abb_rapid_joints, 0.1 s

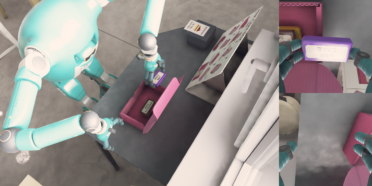R joints 74 86 -35 113 97 -82 -58, 493 -274 92, 10 24 -97, -26 94 21, 98, tips 0 -58 145, 12 57 147, -12 57 147. L joints 144 51 -107 105 105 -66 -16, 510 55 114, 14 0 -99, 5 100 1, 79, tips 0 50 146, 12 -46 147, -12 -46 147. Torso joints 342. Base. Camera 916 -529 1185, -35 38 -86, 84 53 -11
T_ROB_R: MoveAbsJ [74.0,85.7,-34.7,113.2,96.7,-82.4,-57.8], vmax, fine, tool0;
T_ROB_R: g_MoveTo 97.7;
T_ROB_R: Set_thumb [0.0,-58.1,145.3];
T_ROB_R: Set_index [11.5,56.6,146.8];
T_ROB_R: Set_middle [-11.5,56.7,146.9];
T_ROB_L: MoveAbsJ [143.8,51.3,-107.4,105.2,104.9,-65.7,-15.8], vmax, fine, tool0;
T_ROB_L: g_MoveTo 79.4;
T_ROB_L: Set_thumb [0.0,50.4,145.7];
T_ROB_L: Set_index [11.5,-45.9,146.7];
T_ROB_L: Set_middle [-11.5,-46.2,146.8];
Set_torso [342.2];
Set_base [0.0,0.0,0.0];

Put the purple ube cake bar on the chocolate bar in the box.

T_ROB_R: MoveAbsJ [73.9,85.8,-34.7,113.2,96.7,-82.3,-57.9], vmax, fine, tool0;
T_ROB_R: g_MoveTo 98.2;
T_ROB_R: Set_thumb [0.0,-58.9,145.2];
T_ROB_R: Set_index [11.5,57.8,146.7];
T_ROB_R: Set_middle [-11.5,57.1,146.8];
T_ROB_L: MoveAbsJ [143.6,42.2,-105.6,97.2,107.1,-66.8,-13.5], vmax, fine, tool0;
T_ROB_L: g_MoveTo 64.7;
T_ROB_L: Set_thumb [0.0,46.2,145.8];
T_ROB_L: Set_index [11.5,-42.0,146.7];
T_ROB_L: Set_middle [-11.5,-43.3,146.8];
